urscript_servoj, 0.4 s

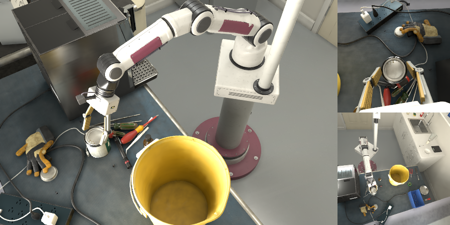R joints -45 53 51 9 49 161, 559 588 111, 23 40 -89, 86 -50 0, 84. Camera 174 1140 1112, 11 -57 -82, -98 -19 0
servoj([-0.7880, 0.9235, 0.8975, 0.1549, 0.8578, 2.8119])
rq_move(106)

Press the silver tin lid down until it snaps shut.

servoj([-0.7898, 0.9261, 0.8731, 0.1504, 0.8812, 2.8186])
rq_move(105)
